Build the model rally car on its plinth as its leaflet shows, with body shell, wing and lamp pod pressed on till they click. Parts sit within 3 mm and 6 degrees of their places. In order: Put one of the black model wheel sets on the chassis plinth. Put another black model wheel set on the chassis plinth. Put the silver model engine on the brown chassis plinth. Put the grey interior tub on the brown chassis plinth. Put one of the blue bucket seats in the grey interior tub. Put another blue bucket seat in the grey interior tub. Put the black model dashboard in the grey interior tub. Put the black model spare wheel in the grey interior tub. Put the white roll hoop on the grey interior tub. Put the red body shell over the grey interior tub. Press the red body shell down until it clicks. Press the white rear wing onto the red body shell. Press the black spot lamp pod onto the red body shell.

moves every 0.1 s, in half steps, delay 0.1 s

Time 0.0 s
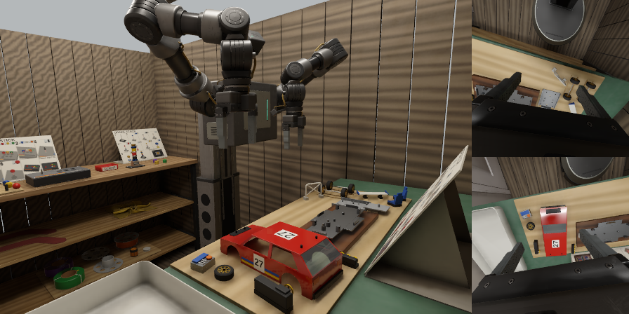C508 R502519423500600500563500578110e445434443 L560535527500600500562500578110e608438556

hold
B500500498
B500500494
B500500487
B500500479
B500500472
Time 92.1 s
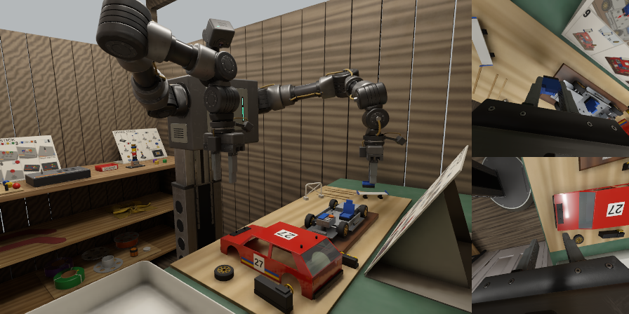C508 R492544433500600500575500433047e444453403 L614562479501600500477500403031e615470534

L390498446499406502500e459496435
L396500449499412502500e456496436
L400500453500418500500e454500437
L415500460500428500500e458500447
L430502466500438500500e462502455
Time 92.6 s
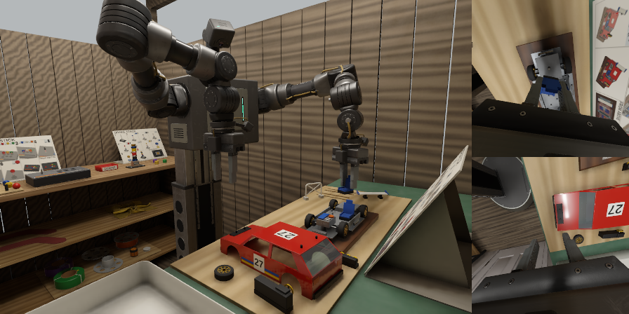C508 R492544433500600500575500433047e444453403 L588561466501600500549500413031e604469519

L447506475499454502500e468494466
L464514482499468502500
L480528490500482500500
L489542496500490500500
L494546498
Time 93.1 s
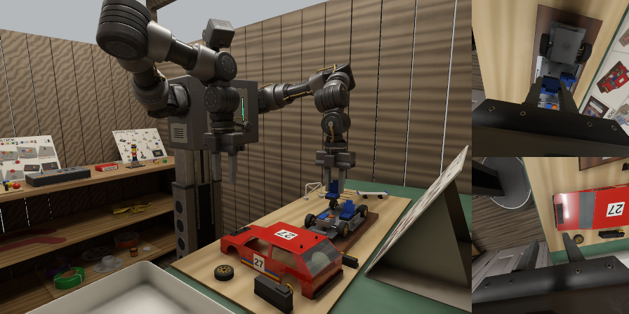C508 R492544433500600500575500433047e444453403 L578564461500600500573500432031e599470513

L498542499
L500534500
L499524502
L500514500
hold
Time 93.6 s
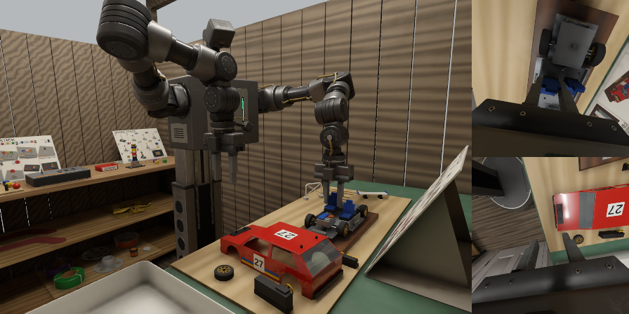C508 R492544433500600500575500433047e444453403 L577574461500600500574500433031e599478511

hold
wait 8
L502502501499500502500
L502504501
L500508500
L500510500
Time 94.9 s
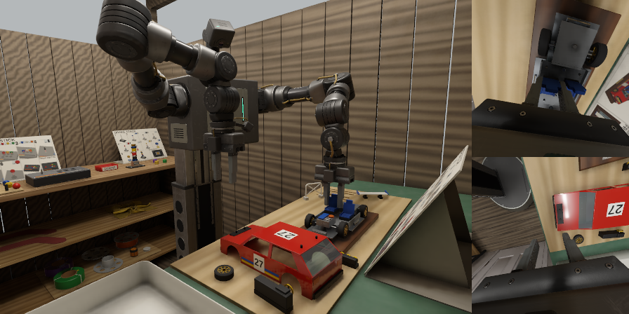C508 R492544433500600500575500433047e444453403 L578575461499600500574500433031e599478512

L500510500
L499510502
L499508502
hold
hold
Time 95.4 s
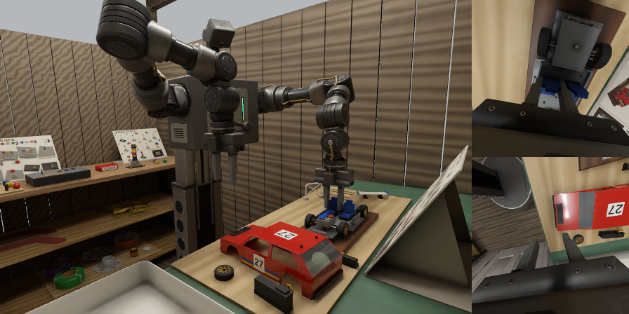C508 R492544433500600500575500433047e444453403 L578577461499600500574500433031e599480511

L500502500500500500510
L500502500500500500507
hold
hold
R500500500500500500540 L500498500
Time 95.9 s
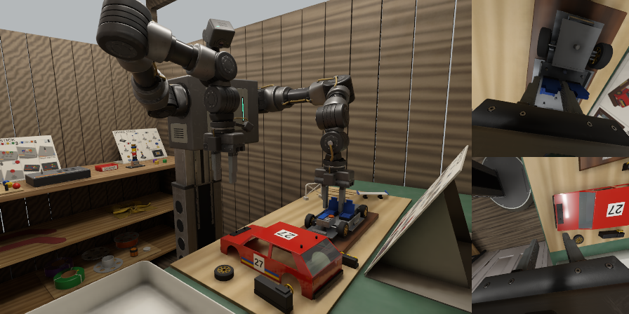C508 R492544432500600500575500433047e444453403 L578578461499600500574500433038e599480511

R498500499500500500540 L500492500
R498500495500502500540 L500480500
R492500482500504500540 L500456500
R487500463500508500530 L499430502
R474500430500516500500 L500410511e506434517
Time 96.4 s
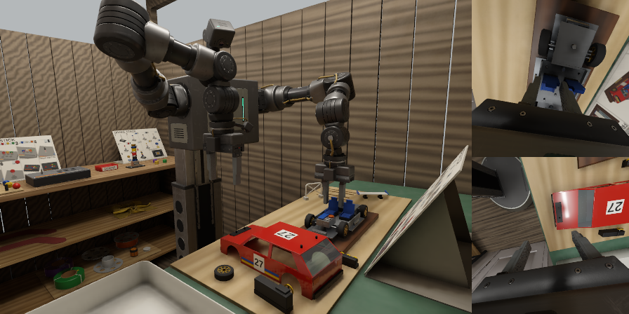C508 R491544429500600500573500431096e440454403 L578570461499600499574500433038e600475512

R464504400500524500500e427502500 L502400527e512424530
R456520377500530500500e425510501 L508400552e523416550
R452538370498532499500e435528496 L511406582e530410572
R456560377498530499500e451554489 L517428612e543424592
R462574395498524499500e468562488 L521450633502500501500
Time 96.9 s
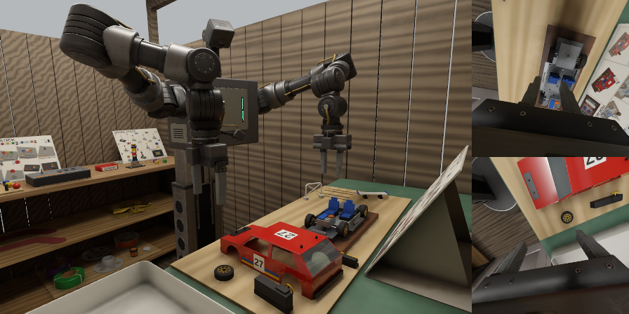C508 R481551401500600500555500416097e424459401 L580547476500600499574499433038e606455527

R472576423497518501500 L521476645
R481564450497512501500 L522492648
R492540476498506499500 L520500637
R497520490 L517502621
L511502588
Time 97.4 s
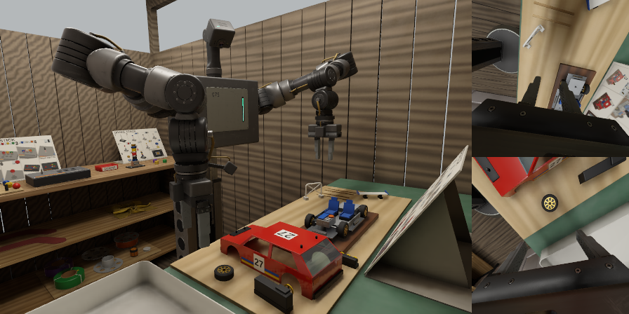C508 R477564389500600500547500411097e422469400 L584544509500600499574499433038e619452555

L506502556503500499500
L503502525
L502500507
hold
hold
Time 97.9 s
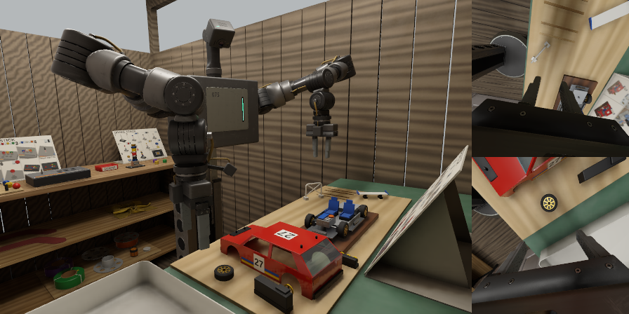C508 R477564389500600500547500411097e422469400 L585544516500600500574500433038e620453561

L499500502
hold
hold
B500500505
B500500519
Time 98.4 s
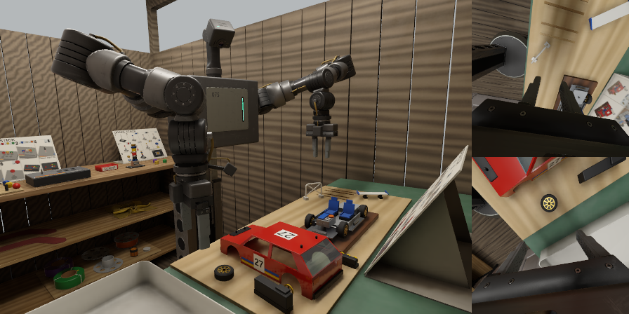C508 R477564389500600500547500412097e422469400 L585544516500600500574500433038e620453561

R502500501 L501500503 B500500538
R506498502 B500500553
B500500559
B500500555
B500500540
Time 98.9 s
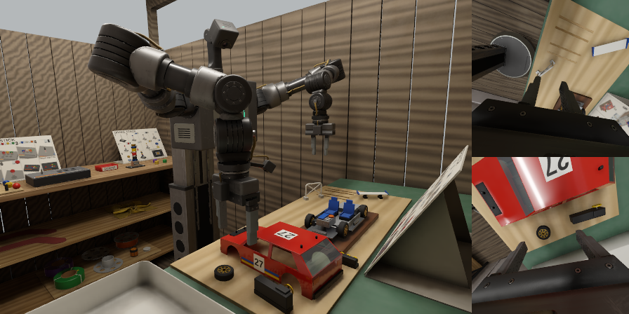C508 R502564392500600500560500420097e443469394 L589544535500600500584500445038e617453581

B500500521
hold
R495502496 L498498495
hold
hold
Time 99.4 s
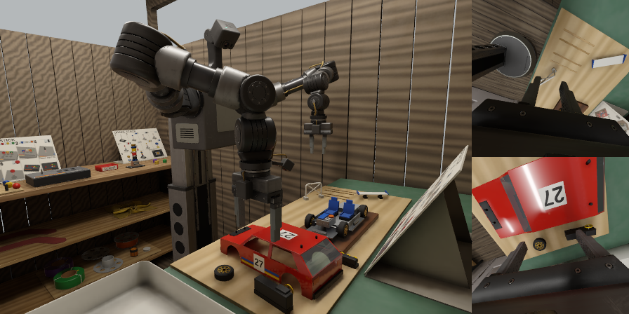C508 R510564393500600500564500423097e455469392 L589544541500600500587500450038e614453592

hold
hold
hold
R499500497
R501500492
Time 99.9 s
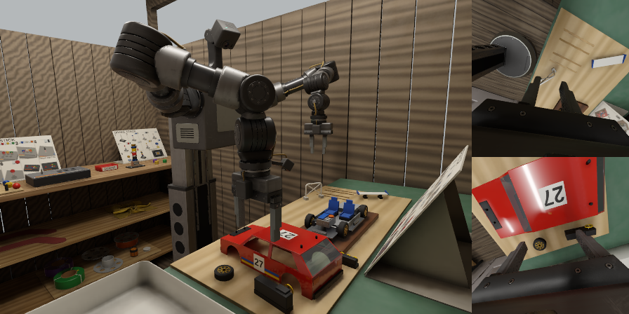C508 R510564393501600500564500423097e455469392 L590544541500600500587500450038e614453592

R506504474
R510512452
R516528427
R519542413500502500500e533538498
R518554415e543546500
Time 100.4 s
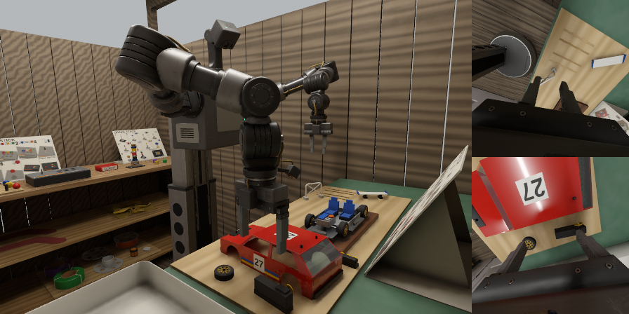C508 R513569380500600500564500423097e459473392 L590544541500600500586500450038e614453592

R514554432e536544501
R510538459
R505518483
R501504496
hold
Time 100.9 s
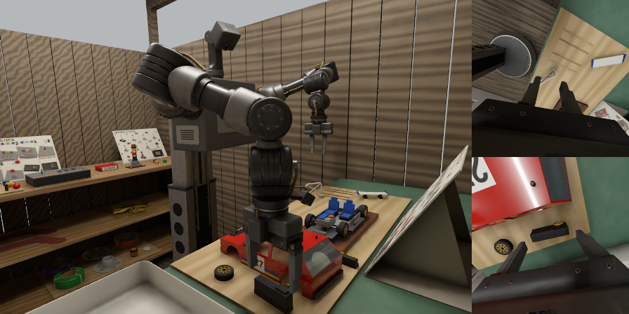C508 R515577370500600500563500423097e465479392 L590544541500600500586500450038e614453592

hold
hold
hold
hold
hold
hold
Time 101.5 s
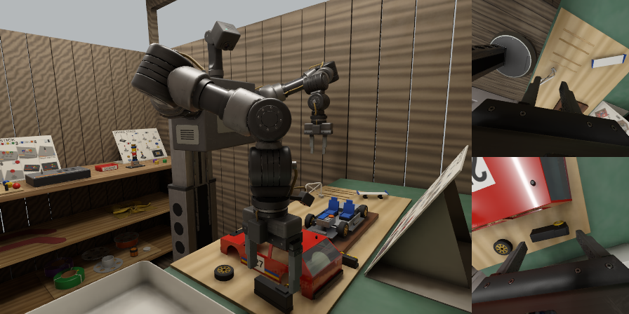C508 R515577370500600500564500423097e465479392 L590544541500600500587500450038e614453592

hold
R501504503500498500500
R503518503
R501530503
R499538502501498503500
R500538500
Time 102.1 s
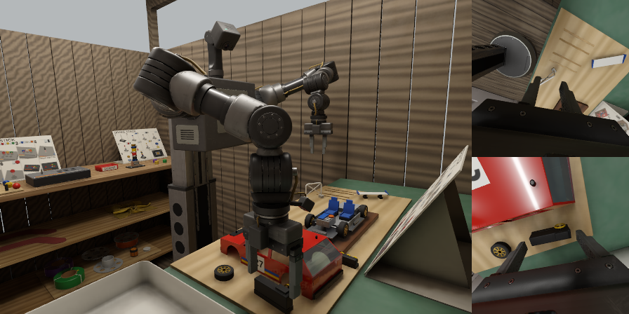C508 R515582371500600500564500424097e467482392 L590544541500600500586500450038e614453592

R500528500500500500500
R500516500
hold
hold
hold
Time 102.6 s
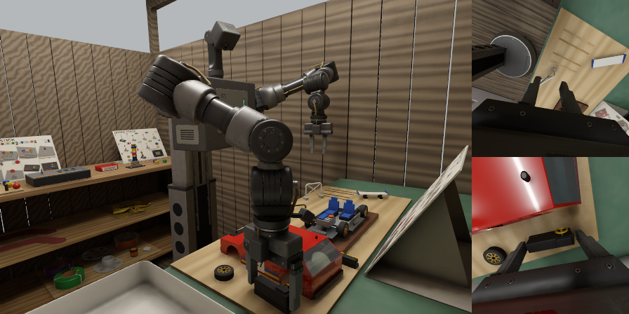C508 R515586371500600500565500424097e468484393 L590544541500600500586500450038e614453592

R500500500500500500460
R500500500500500500460
R500500500500500500460
R500500500500500500490
R499500502500500500490
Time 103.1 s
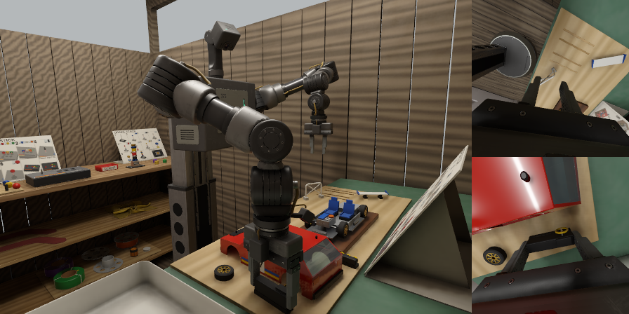C508 R516586371500600500565500424083e468484393 L590544541500600500587500450038e614453592

R499500502500500500490
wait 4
R500492500
R500482500
R500464500
R499450502
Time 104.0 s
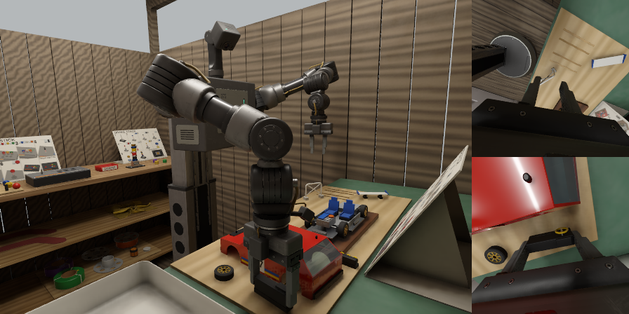C508 R516584371500600500564500424083e467483392 L590544541500600500587500450038e614453592

R504430506
R509420510
R517422522500498500500
R527430536
R541446555500496500500
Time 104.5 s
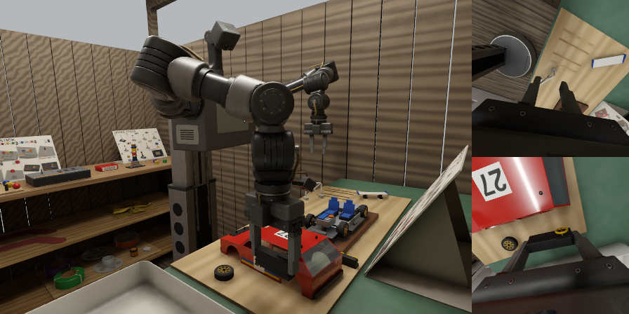C508 R517568373500600500565500424083e464474393 L590544541500600500587500450038e614453592

R553460568
R567476586501496503500
R578488601501494503500e571484521
R586496615502492501500e584490526
R590498621500494500500e590494533
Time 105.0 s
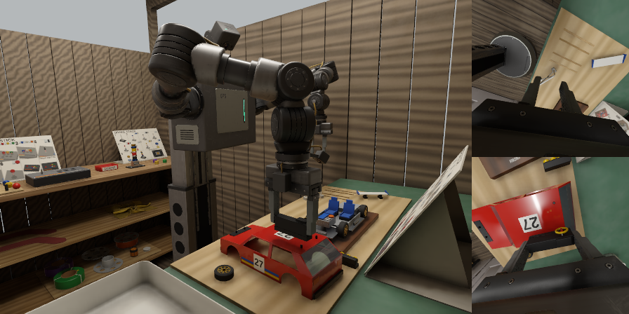C508 R533559394499600500568500427083e479468397 L590544541500600500587500450038e614453592

R593498624500494500500e596500540
R593500624500494500500e603500551
R591500619501494498500e599500556
R588500616500494500500
R578500603500494500500
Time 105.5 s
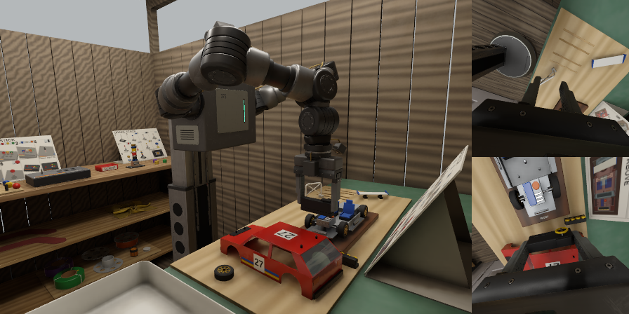C508 R556559424500600500571500430083e503468410 L590544541500600500586500450038e614453592

R569502592500494500500
R552514570
R538530551501498498500
R524544533501498498500
R516550519
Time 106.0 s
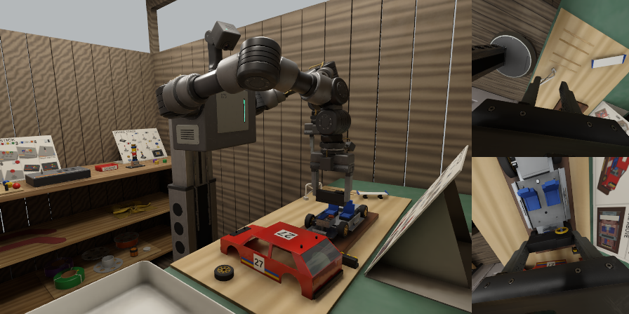C508 R570563443499600500574500433083e518473422 L590544541500600500586500450038e614453592

R507550509
R503544503
R500534500
R500522500
R500510500
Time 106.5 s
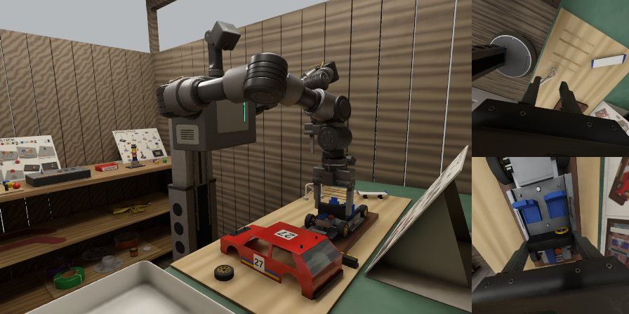C508 R571574444499600500574500433083e520479423 L590544541500600500586500450038e614453592

hold
hold
hold
R498500499
hold
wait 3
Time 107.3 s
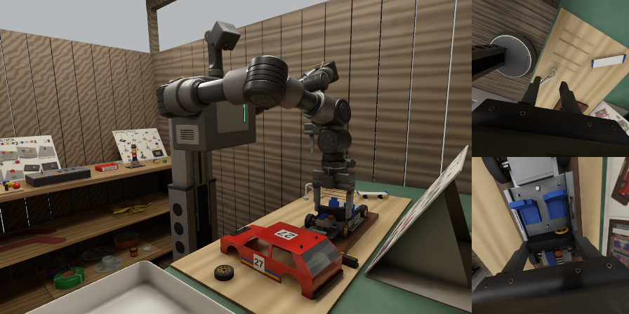C508 R571575444500600500574500433083e520480423 L590544541500600500587500450038e614453592

hold
R498500499
R498502499
R498504499
R500506500
R499506502
R499508502
R498508499
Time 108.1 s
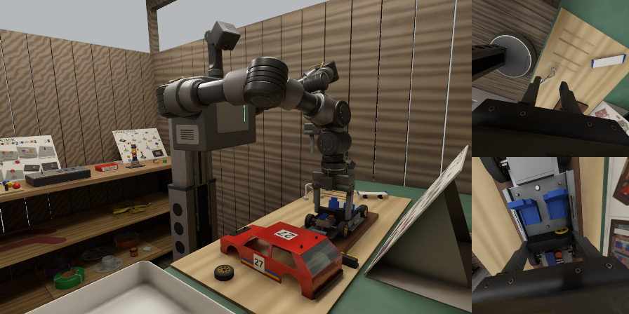C508 R571576444500600500574500433083e520480423 L590544541500600500587500450038e614453592

R500508500
R500508500
R500506500
hold
hold
R500504500499500502510
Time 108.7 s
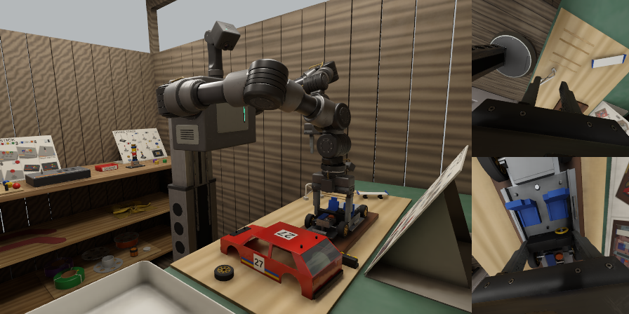C508 R571578444500600500574500433083e520482423 L590544541500600500586500450038e614453592

hold
hold
R500500500
hold
R498492499
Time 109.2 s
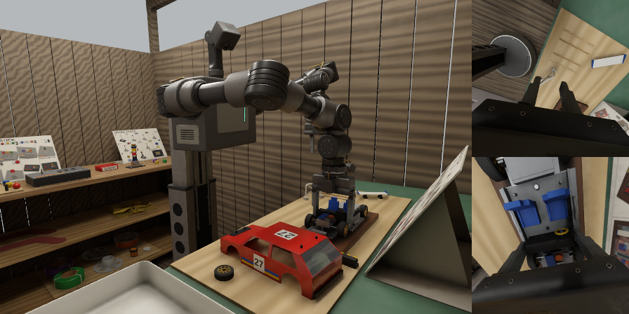C508 R571578444499600500574501433093e521482424 L590544541500600500586500450038e614453592

R500482500
R500460500
R498444499500502500500
R493440495500504500500
R485452490500508500465
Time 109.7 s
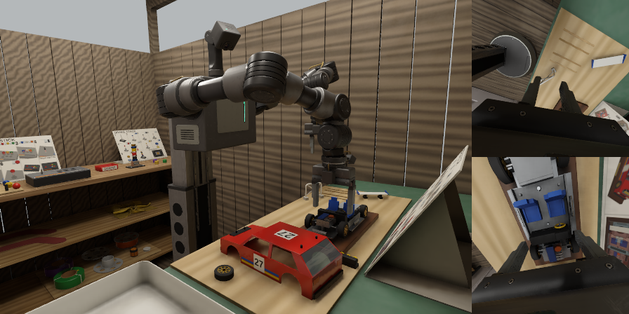C508 R570569444499600499573500432093e519476423 L590544541500600500586500450038e614453592

R468472479500518500500
R448488467500530500500e453486456
R420498447500544500500e431480441
R397500434500556500500e411482431
R385500427500564500500e392494424
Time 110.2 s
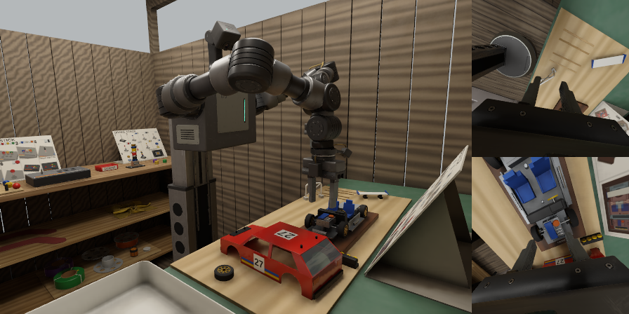C508 R556565434499600499551500414058e505471411 L590544541500600500586500450038e614453592

R381500426502566501500e381504426
R378500422500568500500e374504433
R375500419500572500500
R376500422500570500500
R378500422500568500500
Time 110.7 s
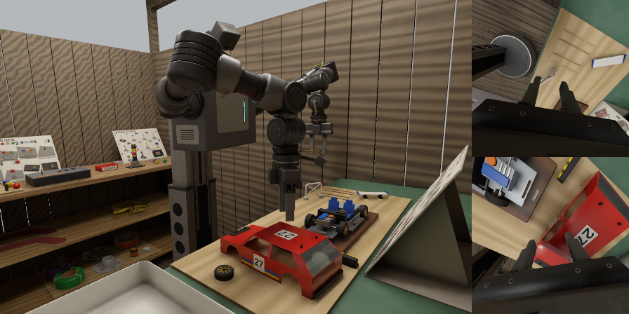C508 R529565417500600500500500400058e481472397 L590544541500600500587500450038e614453592

R377500424500568500500
R380500423500568500500
R386502428501562503500e371508495
R402504438501554503500
R431512456499538502500
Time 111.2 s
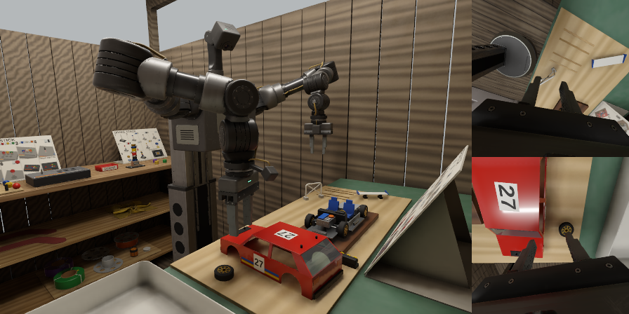C508 R499565398500600501447501416058e446475391 L590544541500600500586500450038e614453592

R457524473498526499500
R477548487500514500500
R490564494
R497568497
R501558498
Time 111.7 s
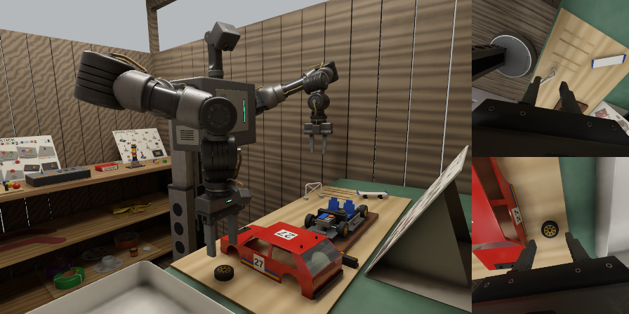C508 R491575393500600501433501426058e436481392 L590544541500600500587500450038e614453592

R500538500498500499500
R501520503
hold
R500502500
hold
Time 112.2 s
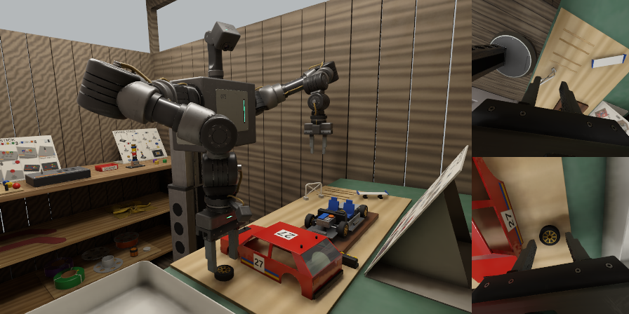C508 R491582393500600500433500426058e437485391 L590544541500600500586500450038e614453592

R500500500
hold
hold
R500500500
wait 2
R501502503
R501504503
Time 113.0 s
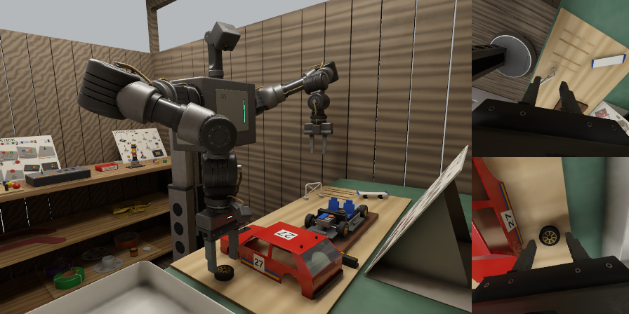C508 R491583393500600500433500426058e437485391 L590544541500600500586500450038e614453592

R501514503
R499524502
R499528502
R500526500
R500516500
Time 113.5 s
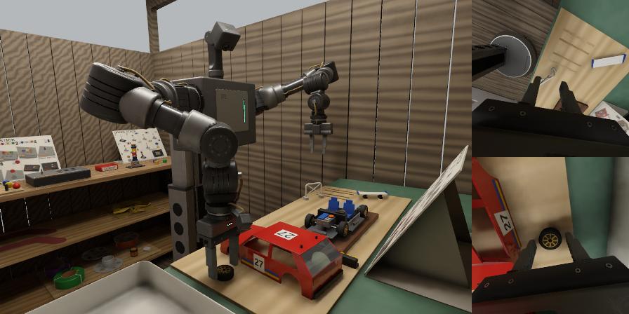C508 R491587393500600500433500426058e439487391 L590544541500600500586500450038e614453592

R500508500
hold
R500502500
hold
R500500500500500500460
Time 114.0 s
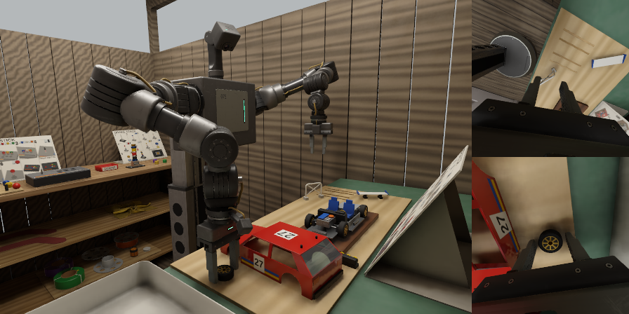C508 R491589393500600500433500426058e439488391 L590544541500600500587500450038e614453592

R500498500500500500460
R500498500500500500460
R499500502500500500460
R500500500500500500490
R500500500500500500490
R500500500500500500490
hold
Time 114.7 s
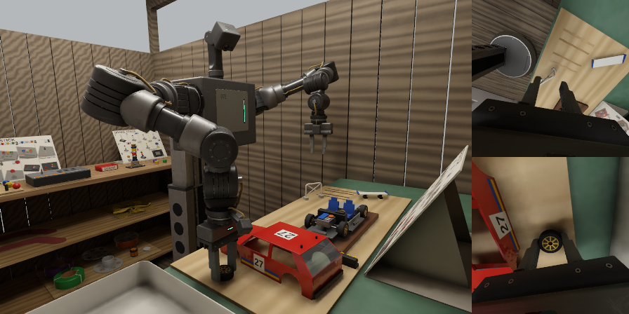C508 R491589393500600500433500426043e439488391 L590544541500600500586500450038e614453592

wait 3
R500492500
R500482500
R500468500
R499454502
R505436504
